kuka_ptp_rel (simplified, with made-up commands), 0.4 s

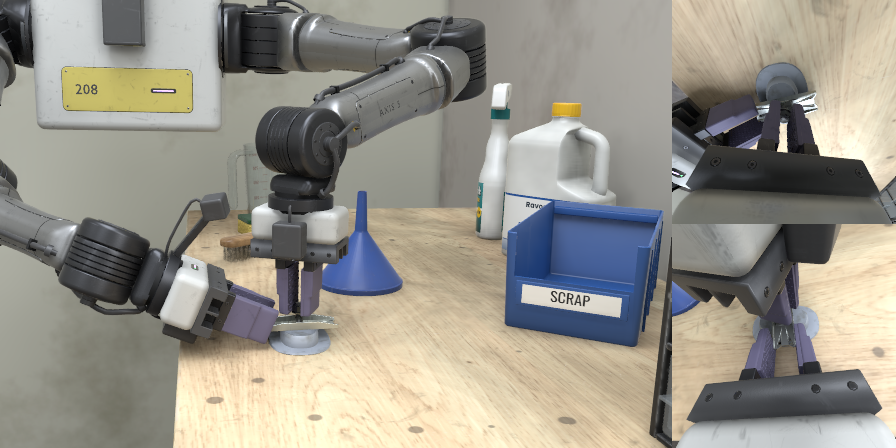R joints 55 -6 -66 48 111 -49 103, 564 219 26, -9 91 -39, 99 10 0, 27. L joints 84 44 -103 91 85 -73 -152, 559 261 45, 0 0 -100, 35 94 0, 13. Torso joints 362. Camera 1316 222 277, -98 10 -19, 10 99 2

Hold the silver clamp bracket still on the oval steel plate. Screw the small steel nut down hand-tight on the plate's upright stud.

R: GRIP(21.6)
L: GRIP(27.9)
